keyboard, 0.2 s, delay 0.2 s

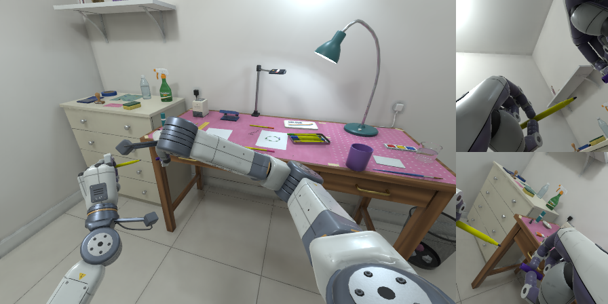R -198 306 516, -21 92 34, -39 -39 83, 0, tips 18 36 106, 19 54 108, 7 45 62, -10 43 56, -22 42 51. L -323 298 467, -33 12 94, 7 99 -10, 0, tips 17 -36 107, 19 -53 109, 6 -46 63, -10 -43 56, -22 -41 51. Base. Head -43 29. Camera 441, 0 48 88, 100 0 0

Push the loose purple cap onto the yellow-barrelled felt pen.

-
